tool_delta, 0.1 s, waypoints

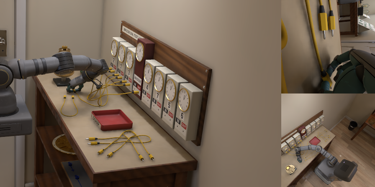R -275 759 2118, -23 81 54, -92 0 -39, 1, tips 14 28 89, 18 47 90, 6 36 61. Base. Camera 760, 3 33 94, 100 -9 0

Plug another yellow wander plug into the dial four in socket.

R483500476501500500499t503521487i502482487m500500496 B500499500
